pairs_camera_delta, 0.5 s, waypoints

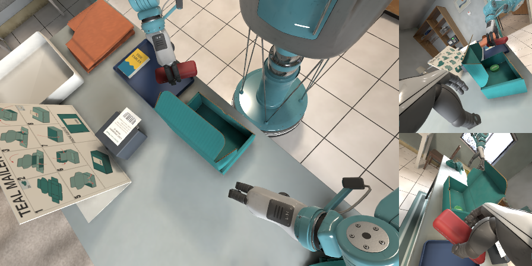R -78 -199 658, 17 32 93, 18 92 -35, 46, tips 15 15 124, 21 76 125, 4 76 125. L 129 138 459, 3 13 99, 97 25 -7, 61, tips 15 -8 124, 21 -85 126, 4 -85 125. Base. Camera 1463, -15 -30 -94

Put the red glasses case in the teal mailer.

R: position x=+91 y=+64 z=-37 rotation rx=+1.7 ry=+10.0 rz=+31.5 grip=-15 thumb thumb_x=+2 thumb_y=+27 thumb_z=-6 index index_x=+0 index_y=-18 index_z=-4 middle middle_x=+0 middle_y=-11 middle_z=-3 | L: position x=+0 y=+0 z=+0 grip=+1 thumb thumb_x=+1 thumb_y=+0 thumb_z=+1 index index_x=+0 index_y=+0 index_z=+0 middle middle_x=+0 middle_y=+0 middle_z=+0
